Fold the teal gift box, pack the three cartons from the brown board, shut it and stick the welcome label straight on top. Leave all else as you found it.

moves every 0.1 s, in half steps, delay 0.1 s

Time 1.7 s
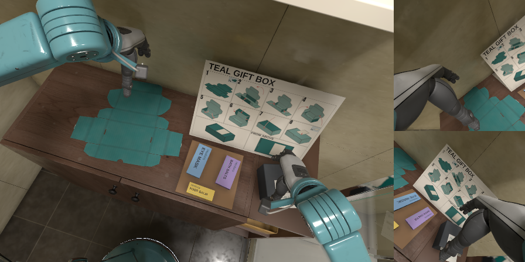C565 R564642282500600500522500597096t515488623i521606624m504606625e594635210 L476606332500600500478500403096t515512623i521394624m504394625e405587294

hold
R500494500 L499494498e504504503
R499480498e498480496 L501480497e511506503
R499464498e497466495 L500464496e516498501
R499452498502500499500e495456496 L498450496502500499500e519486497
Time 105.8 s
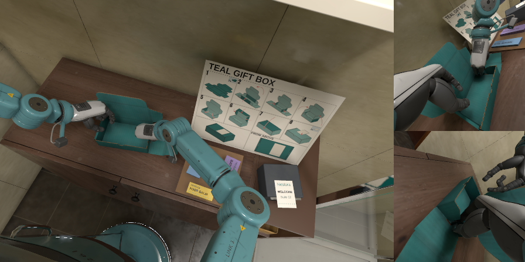C565 R475696334505594535401500514000t516541624i517551626m506546563e539635261 L442675331516599499431511429012t515472624i515434625m507456574e363580311

L513502498494462505500e513528508
L510504497494464505500e513534508
L512504499494464505500e513538508
L510504497494464505500e510544507
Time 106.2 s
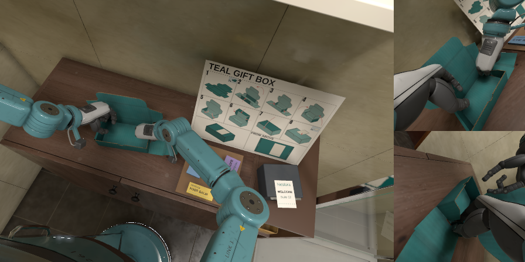C565 R475696334505594535401500514000t515541624i517551626m506546563e538634261 L444675331513599498453504412012t515472624i515434625m507456574e366585313

L510504500494464505500e520532508
L510506500492464503500
L514516502495470504500
L517530503497480502500
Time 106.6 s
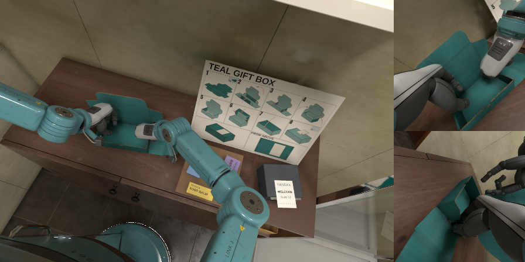C565 R475696334505594535401500514000t515541624i517551626m506546563e539635261 L446676330510599496478498402012t515472624i515434625m507456574e371592315

L514552509498490501500
L508572519e526544501
L504574519e522542499
L503560515
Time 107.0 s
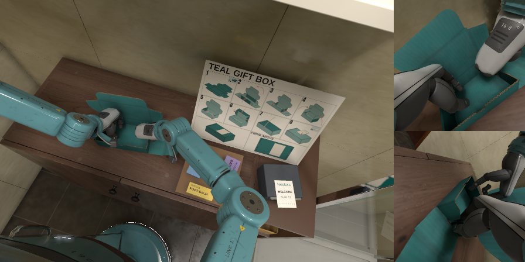C565 R475696334505594535401500514000t515541624i517551626m506546563e538635261 L449688333509599495485497401012t515472624i515434625m507456574e378600316

L503548510
L501540509
L501526504
L499518498
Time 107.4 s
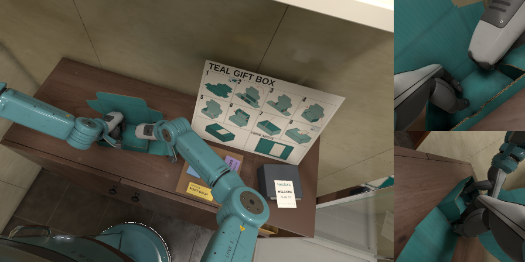C565 R475696334505594535401500514000t515541624i517551626m506546563e538635261 L449697335510599497485498401011t515473624i515437625m507456574e381607315

Li499496501
hold
Rt503523490i505474487 Li499495501
R502506499t501510497i502489496
R502498499t500499500i500501500 Li499494502
R501496502
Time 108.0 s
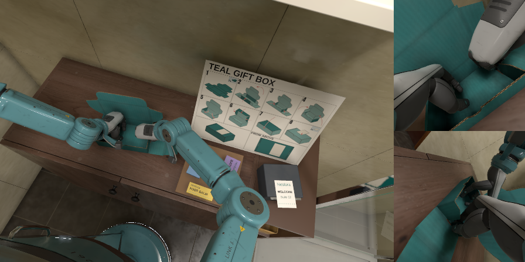C565 R475696334505594535401500514000t515540624i517552626m506546563e538635261 L449697335510599497485498401011t515473624i515437624m507456574e380607315

R501498502t501499500i500501500 Li500493502
Rt501499500i500502500 Lt501500501i500492502
R501498502t500496500i499504500m500500501 Li499491502
R502476499t500489500i498515500m500501503 Li499490502
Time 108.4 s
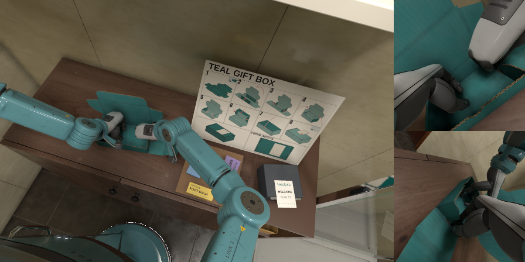C565 R475695333505594534401500514000t515538624i516554626m506546563e539634261 L449697335510599497485498401011t515473624i516437625m507456574e380607315

R501448494t500488500i499513500m500498507
R500430493t500493500i499508499m500498508 Lt500501500i499489501
R500426490498500501500
R513440491496502508500m500500502 Li499489502
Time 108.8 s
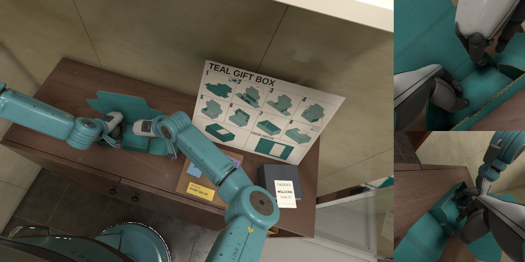C565 R475684332505594534401500514013t515527624i515566625m506544570e542631261 L449697335510599496485498401011t515472624i515436625m507456574e380607315

R529464492493504517500m500500502 Li499489502
R543486491489508525500m500500502 Lt501502500
R553500491488510531500m500500502
R559506492487510534500m500500502 Li499488502
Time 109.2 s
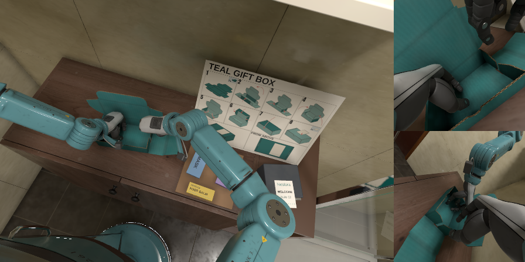C565 R481676329493596529403487519013t515527624i515566625m506543573e549628257 L449697335510599497485498401011t515472624i515435625m507456574e380607315

R559508492487510534500 Lt501502501
R559510492486510532500 Li499487502
R556512492486510532500e513518466
R552520490491508531500e506520471
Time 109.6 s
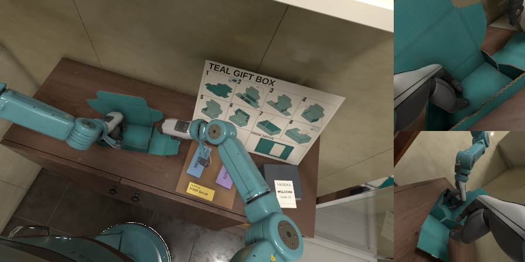C565 R494678326469593520412464529013t515527624i515566625m506543574e554634246 L449697335510599497485498401011t515472624i516435625m507456574e380607315

R549530489492508530500 Lt501503500i498487502
R539548489498504524500
R528562487502502516500 Li498487502
R513562491501500509500
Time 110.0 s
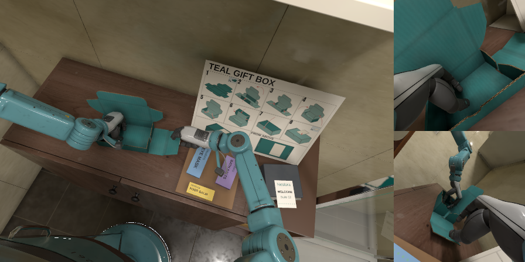C565 R502687323453586520421449533013t515527624i515566625m506543574e552641241 L449697335510599497485499401013t515473624i515435625m507456574e380607315

R500552497501500504500 Li498486502
R497532502 Lt500502501
R498514501
hold
